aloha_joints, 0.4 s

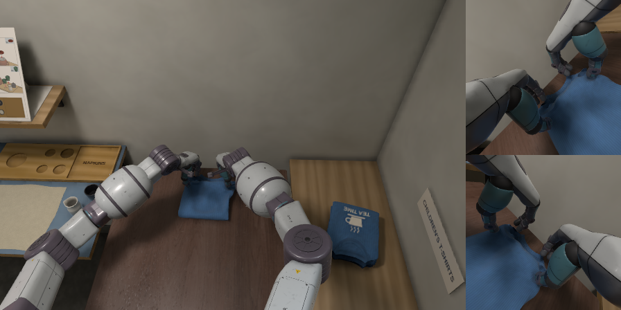R joints 109 13 -99 57 78 -41 19, 953 71 62, -2 -1 -100, 85 53 -2, 43, tips 22 27 153, 30 90 154, 6 92 154. L joints 79 31 -46 78 37 -67 28, 918 206 62, -2 -1 -100, -100 8 2, 45, tips 22 -26 153, 30 -91 155, 6 -92 154. Torso joints 422. Base. Camera 123 -239 1218, 62 21 -75, 29 -96 -2
[1.375, 0.544, -0.809, 1.362, 0.654, -1.177, 0.481, 0.38, 0.022, -0.026, 0.153, 0.030, -0.091, 0.155, 0.006, -0.092, 0.154, 1.903, 0.223, -1.733, 0.988, 1.354, -0.711, 0.327, 0.36, 0.022, 0.027, 0.153, 0.030, 0.090, 0.154, 0.006, 0.092, 0.154, 0.422, 0.000, 0.000, 0.000]

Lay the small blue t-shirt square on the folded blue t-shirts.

[1.347, 0.532, -0.814, 1.339, 0.625, -1.145, 0.491, 0.38, 0.021, -0.025, 0.153, 0.029, -0.092, 0.155, 0.006, -0.092, 0.154, 1.864, 0.211, -1.733, 0.961, 1.333, -0.685, 0.329, 0.38, 0.022, 0.025, 0.153, 0.030, 0.091, 0.154, 0.006, 0.092, 0.154, 0.422, 0.000, 0.000, 0.000]
